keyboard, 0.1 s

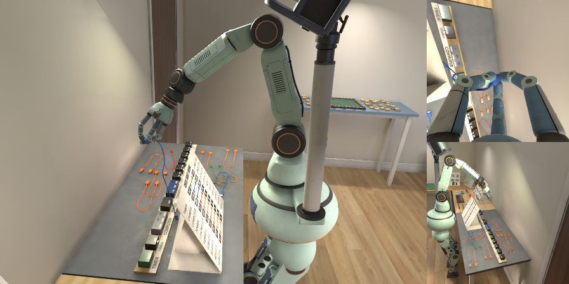R -234 484 1085, -52 82 -22, -71 -28 64, 8, tips 0 -12 146, 10 5 145, -10 6 145. Base. Camera 843, 2 41 91, 100 -4 0

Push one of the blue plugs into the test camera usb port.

> x8
